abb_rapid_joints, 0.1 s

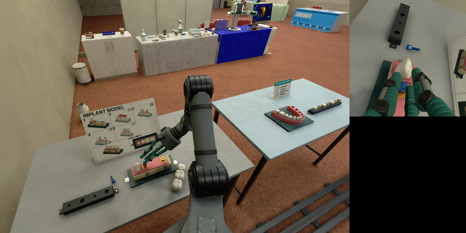R joints 41 -14 43 126 52 65 -67, 505 -11 130, 19 76 -62, 57 42 70, 21. Torso joints 769. Base. Camera 12 123 814, 65 -41 -64, -53 -85 0
MoveAbsJ [40.9,-14.4,42.8,126.1,52.2,64.6,-67.4], vmax, fine, tool0;
g_MoveTo 21.3;
Set_torso [769.4];
Set_base [0.0,0.0,0.0];

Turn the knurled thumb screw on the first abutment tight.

MoveAbsJ [39.7,-16.8,37.7,127.7,52.9,58.0,-80.0], vmax, fine, tool0;
Set_base [0.0,-0.1,0.0];
